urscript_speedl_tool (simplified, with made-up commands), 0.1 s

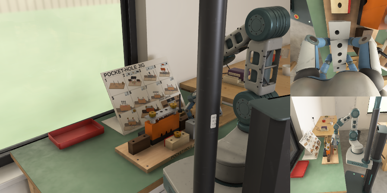R 224 549 1064, -7 99 9, 9 -8 99, 63, tips 0 -40 157, 42 0 157, 0 42 157, -39 0 157. Base. Camera 609, -1 37 93, 100 4 0

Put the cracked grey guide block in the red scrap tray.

speedl(in_tool([0.011, -0.034, -0.198, 0.00, 0.00, 0.00]), a=5)
rq_move(178)
set_thumb([0.000, 0.000, 0.000])
set_index([0.000, 0.000, 0.000])
set_middle([0.000, 0.000, 0.000])
set_ring([0.000, 0.000, 0.000])
set_base([0.000, 0.000, 0.00])
